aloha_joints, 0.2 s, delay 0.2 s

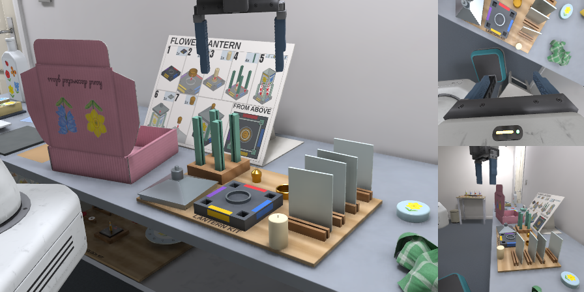R joints 59 6 120 0 54 -58, 267 -341 337, 0 0 -100, -1 -100 0, 97. Torso joints 518. Base. Camera -458 -426 488, 92 16 -35, 15 -99 -6
[1.023, 0.102, 2.099, -0.001, 0.939, -1.014, 0.88, 0.518, 0.000, 0.000, 0.000]

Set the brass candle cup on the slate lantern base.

[0.879, 0.253, 2.043, -0.003, 0.845, -0.789, 0.51, 0.518, 0.001, 0.000, 0.000]
